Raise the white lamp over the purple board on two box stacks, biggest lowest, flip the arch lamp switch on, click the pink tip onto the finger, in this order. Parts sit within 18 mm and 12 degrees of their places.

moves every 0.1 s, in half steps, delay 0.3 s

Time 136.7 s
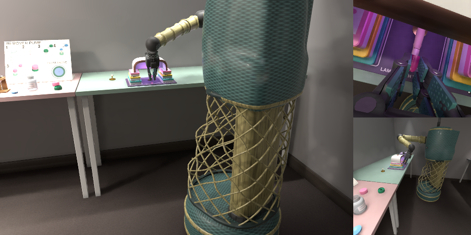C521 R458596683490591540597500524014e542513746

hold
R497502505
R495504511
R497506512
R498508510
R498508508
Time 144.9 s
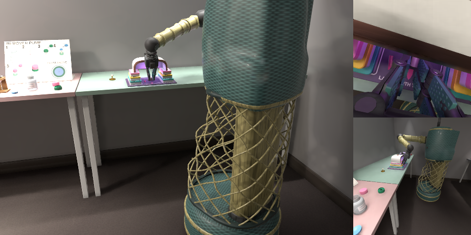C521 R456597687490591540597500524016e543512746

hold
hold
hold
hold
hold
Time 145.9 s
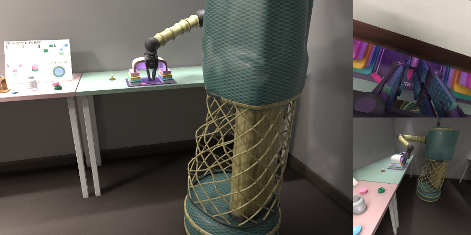C521 R456597687490591540597500524016e543512746

hold
hold
hold
hold
hold
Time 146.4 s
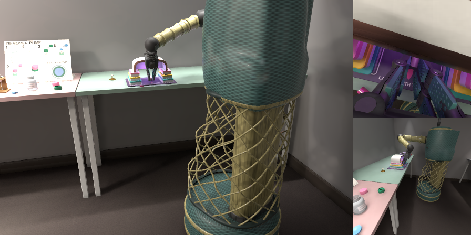C521 R456597687490591540597500524016e543512746

hold
hold
hold
hold
hold
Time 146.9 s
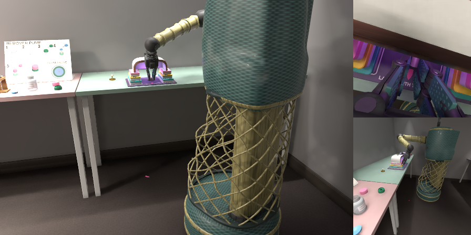C521 R456597687490591540597500524016e543512746

hold
hold
hold
hold
hold
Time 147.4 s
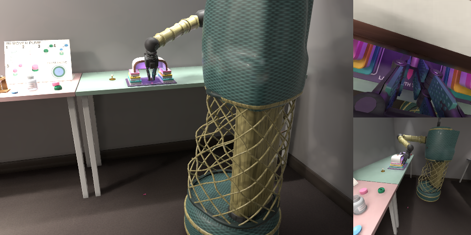C521 R456597687490591540597500524016e543512746

hold
hold
hold
hold
hold
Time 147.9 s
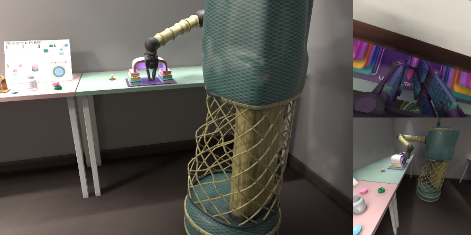C521 R456597687490591540597500524016e543512746

hold
hold
hold
hold
hold
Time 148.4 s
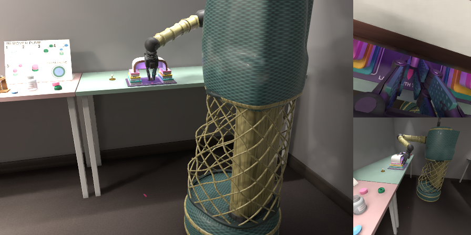C521 R456597687490591540597500524016e543512746

hold
hold
R500494492500500500513
R501490486500500500540
R501486478500500500540
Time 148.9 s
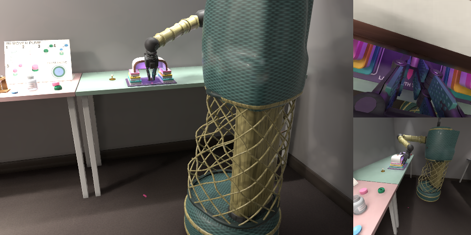C521 R456597687490591540597500524016e543512746

R502484474500500500540e486500490
R502486476500500500525
R500490482
R500494490
hold
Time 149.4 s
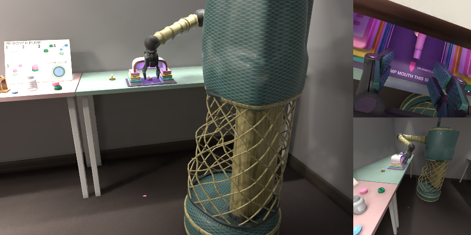C521 R457594682490591540597500524081e541511745

hold
hold
hold
hold
hold
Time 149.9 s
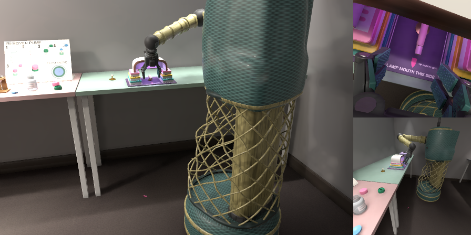C521 R457593680490591540597500524084e539510744

hold
hold
hold
hold
hold
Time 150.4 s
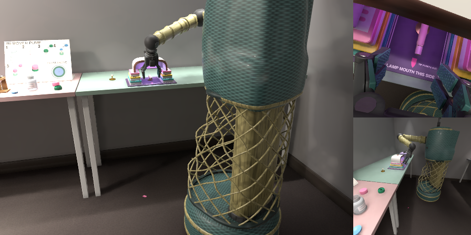C521 R457593680490591540597500524084e539510744

hold
hold
hold
hold
hold
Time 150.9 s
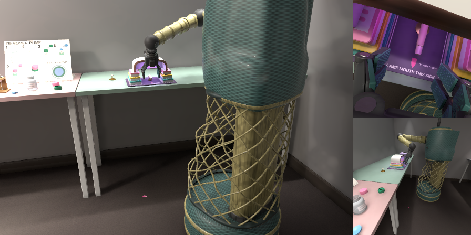C521 R457593680490591540597500524084e539510744

hold
hold
hold
hold
hold
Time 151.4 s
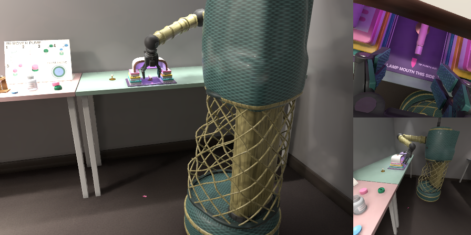C521 R457593680490591540597500524084e539510744

hold
hold
hold
hold
R500496490
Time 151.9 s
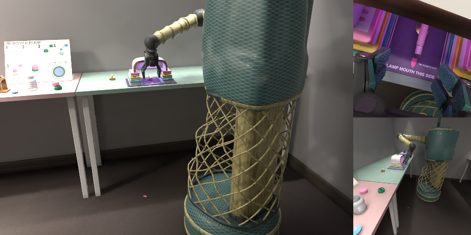C521 R457593680490591540597500524084e539510744

R499490477498500500500
R494480457496500499500
R486474441494500499500
R472474438492500498500e461502474
R462478443492500498500e460504472
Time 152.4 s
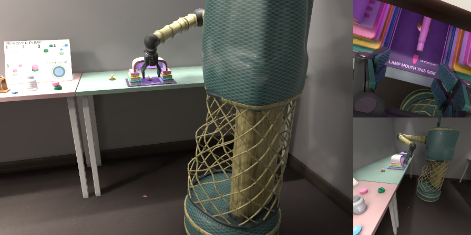C521 R457591677490591539597500524084e538510743

R469486459494500499500e467502475
R479492474e479502485
R490496489
hold
hold
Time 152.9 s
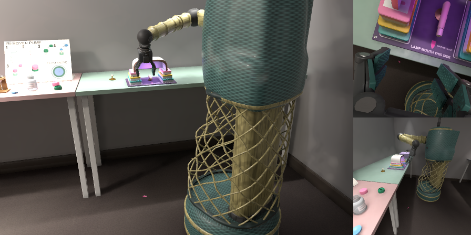C521 R449586663492594534597500524084e528510736

hold
hold
hold
R501500494494500499500
R501500486490500498500
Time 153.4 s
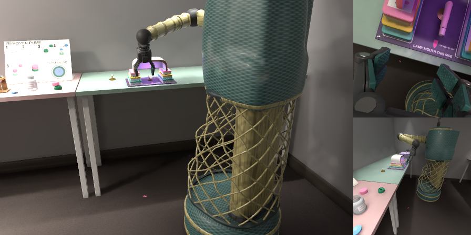C521 R449585662492594534597500524084e527510735

R504502476484500496500
R504504466477500494506
R504506460471500493500
R505506456467500492500
R505504454466500494500
